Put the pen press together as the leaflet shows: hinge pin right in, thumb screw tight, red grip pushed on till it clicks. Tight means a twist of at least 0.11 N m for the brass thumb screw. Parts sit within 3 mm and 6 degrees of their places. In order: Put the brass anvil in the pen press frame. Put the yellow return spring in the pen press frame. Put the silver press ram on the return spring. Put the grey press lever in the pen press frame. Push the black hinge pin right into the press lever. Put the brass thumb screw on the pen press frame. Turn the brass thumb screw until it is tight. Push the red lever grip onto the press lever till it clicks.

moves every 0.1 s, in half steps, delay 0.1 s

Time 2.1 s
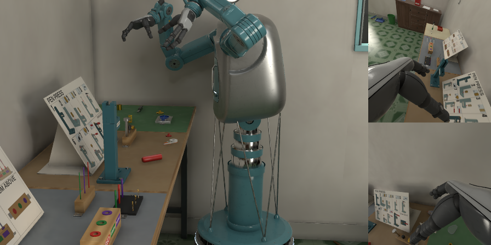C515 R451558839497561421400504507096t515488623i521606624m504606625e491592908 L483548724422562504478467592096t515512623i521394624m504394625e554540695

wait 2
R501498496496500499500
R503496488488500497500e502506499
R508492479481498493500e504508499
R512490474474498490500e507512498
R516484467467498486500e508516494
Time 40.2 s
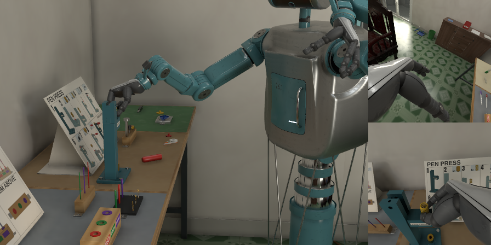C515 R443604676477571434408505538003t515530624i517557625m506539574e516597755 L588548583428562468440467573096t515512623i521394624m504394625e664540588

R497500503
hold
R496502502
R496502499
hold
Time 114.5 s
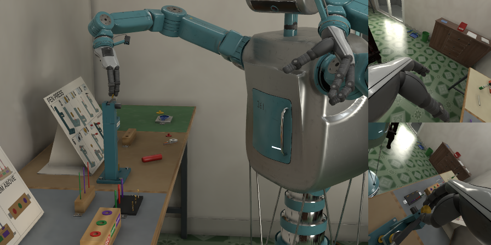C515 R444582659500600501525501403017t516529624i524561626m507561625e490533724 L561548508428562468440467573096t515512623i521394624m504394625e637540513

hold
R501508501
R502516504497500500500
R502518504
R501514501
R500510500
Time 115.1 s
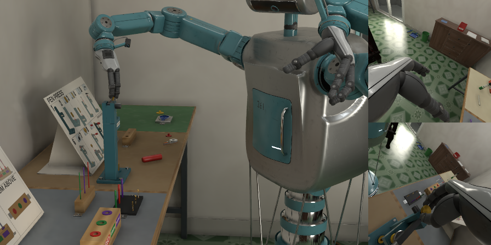C515 R444585659500600500525500403017t516529624i524561626m507561625e491534725 L561548508428562468440467573096t515512623i521394624m504394625e637540513

R500508500
R500506500
hold
hold
hold
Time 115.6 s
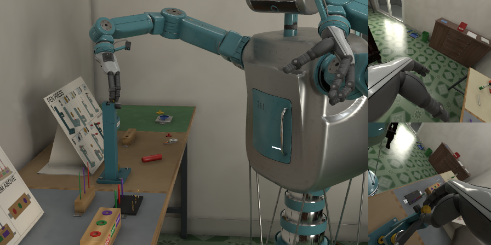C515 R444587659500600500525500403017t516529624i524561626m507561625e490535725 L561548508428562468440467573096t515512623i521394624m504394625e637540513

hold
R500500500500518500500
R499500501500542500500
R500500503500570500500
R500500503500590500500
R501500501500596500500
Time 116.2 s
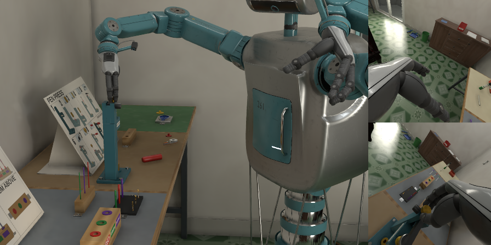C515 R444587659500600500498500400017t516530624i524561626m507562625e494534730 L561548508428562468440467573096t515512623i521394624m504394625e637540513

R500500500500592500500e539448514
R500500500500586500500
R501500501500582500500e531412466
R501500501500578500500
R501498501500554500500
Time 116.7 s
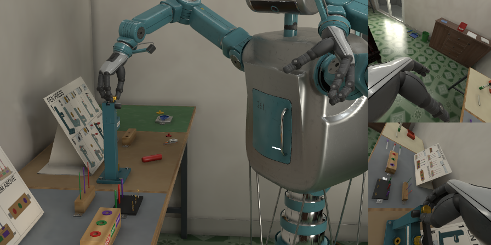C515 R444587659501600500427500432017t515530624i524561626m507562625e504520732 L561548508428562468440467573096t515512623i521394624m504394625e637540514

hold
hold
R501500501501500501500
hold
hold
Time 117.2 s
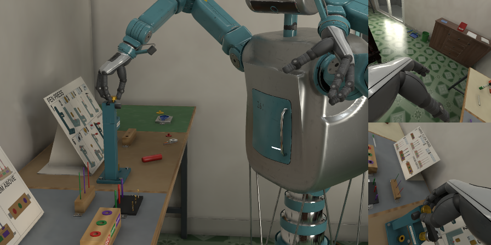C515 R444587659500600499413500451017t515530624i524561626m507562625e506511726 L561548508428562468440467573096t515512623i521394624m504394625e637540514

hold
R501500501500516500500e497498494
R501500501501534499500e494496489
R501500501501560499500e484500479
R500500500501580499500e470508470
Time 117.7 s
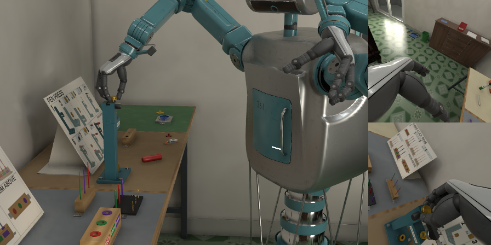C515 R444587659500600500408500461017t515530624i524561626m507562625e505511725 L561548508428562468440467573096t515512623i521394624m504394625e637540514

R500500500500592500500e460516461
R500500500501594501500e453522451
R500500500501592501500e450528445
R500500500500592500500e449536443
R500500500500592500500e449544443
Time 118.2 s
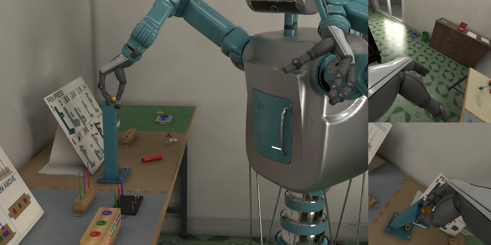C515 R444587659500600500407500536017t515530624i524561626m507562625e495515714 L561548508428562468440467573096t515512623i521394624m504394625e637540514

R500500500501592499500e459534435
R500500500501592499500
R500500500500586500500e476522440
R500500500500556500500
Rt503518495i499490496m498491496
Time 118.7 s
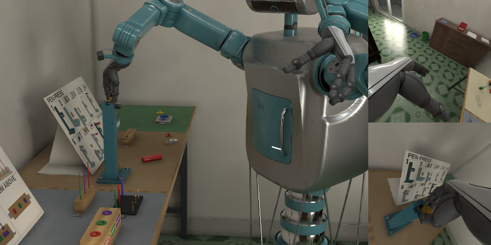C515 R444587659500600500463500593017t515529624i524561626m507562625e486523699 L561548508428562468440467573096t515512623i521394624m504394625e637540514

hold
hold
hold
R500500500500496500500t502509498i499495499m500496499
R500500500500492500500t500499500i499500500m501500500
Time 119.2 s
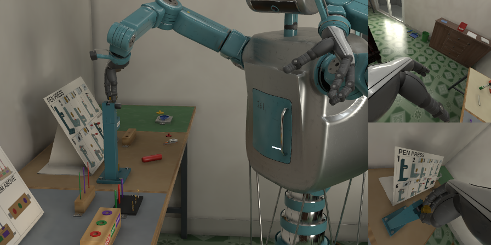C515 R444587659500600500472500596016t516530624i525561625m505561625e485524697 L561548508428562468440467573096t515512623i521394624m504394625e637540513

R500500500500482500500i500501500m500501500
R499500499500470500500t499498500i500501500m500502500
R499500499500440500500t499498500i500502500m500503500
R500500500500410500500t500497500i500502500m500503500e517502576
R501500501500394500500t500494500i500509500m501508500
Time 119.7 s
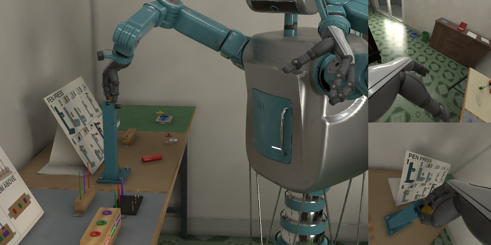C515 R444587659500600500449500586021t515527624i525563626m505564625e486523702 L561548508428562468440467573096t515512623i521394624m504394625e637540513

R501500501499392501500t500496500
R500500500497390500500i499506500
R500500500499390499500e534548599
R499500501500392500500
R499500501500392500500
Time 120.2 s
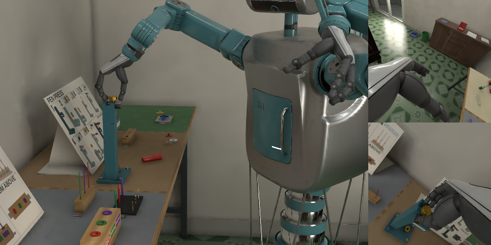C515 R444587659501600500400501506034t515522624i524572626m506571625e494529727 L561548508428562469440467573096t515512623i521394624m504394625e637540513

R500500500499396499500
R499500501499402499500
R499500501497406500500e504534517
R499500501497408500500
R499502501499406499500
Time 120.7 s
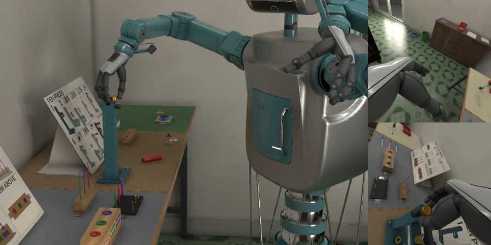C515 R444587659500600501428501430035t515522624i524572626m506572625e499539738 L561548508428562468440467573096t515512623i521394624m504394625e637540513

R499500499500402500500
R499500499500396500500
R500500500500392500500
R500500500500390500500
R500500497500390500500
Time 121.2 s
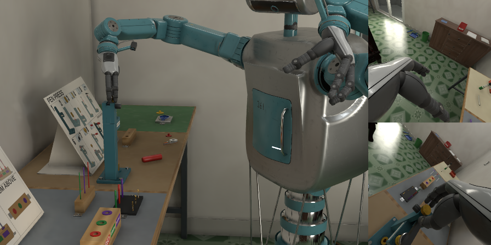C515 R444587659500600500507500400035t515522624i524572626m506572625e490541728 L561548508428562468440467573096t515512623i521394624m504394625e637540514

R500500497500390500500
R500500500500390500500
R501500501503402500500e473494394
R501500499503442500500
hold
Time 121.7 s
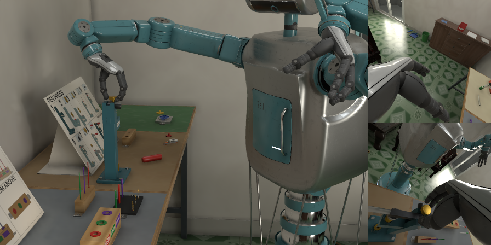C515 R444587659500600499590499457035t515522624i524572626m506572625e480541702 L561548508428562468439467573096t515512623i521394624m504394625e637540514

hold
hold
Rt500501500i500497500m500499500
R500500500t500505500i500493500m500495500
hold
